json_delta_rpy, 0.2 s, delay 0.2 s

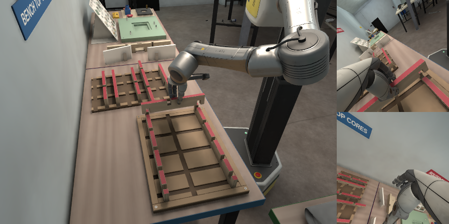R 597 -109 1356, 0 0 -100, 100 0 0, 104, tips 9 -10 133, 25 112 135, 7 113 135, -11 113 131. L 437 349 951, 1 0 -100, -23 97 0, 10, tips 16 -37 134, 25 -64 135, 6 -63 135, -11 -62 131. Base. Camera 428 1145 1526, 5 -78 -63, -100 -6 -1

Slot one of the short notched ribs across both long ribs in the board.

{"left": {"position": {"x": 1.1, "y": 0.5, "z": -7.0}, "rotation": {"roll": -0.8, "pitch": -0.3, "yaw": -0.6}, "grip": 0.00}}
